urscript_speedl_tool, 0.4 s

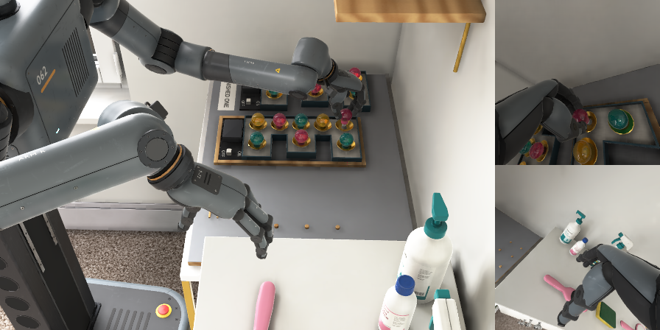R -54 689 540, -1 100 -1, 99 1 -15, 96, tips 17 -13 122, 29 106 123, 6 107 125, -18 107 121. L 217 986 1133, -1 100 0, -89 -1 -45, 23, tips 17 -28 123, 25 -68 124, 6 -68 124, -13 -42 57. Camera 1850, -2 72 70, 100 3 0

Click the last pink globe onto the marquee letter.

speedl(in_tool([0.000, 0.000, 0.000, 0.00, 0.00, 0.00]), a=5) # right
rq_move(0) # right
set_thumb([0.000, 0.000, 0.000]) # right
set_index([0.000, 0.000, 0.000]) # right
set_middle([0.000, 0.000, 0.000]) # right
set_ring([0.000, 0.000, 0.000]) # right
speedl(in_tool([0.001, -0.001, 0.023, 0.00, 0.00, 0.00]), a=5) # left
rq_move(233) # left
set_thumb([0.000, 0.000, 0.000]) # left
set_index([0.000, 0.000, 0.000]) # left
set_middle([0.000, 0.000, 0.000]) # left
set_ring([0.000, 0.000, 0.000]) # left
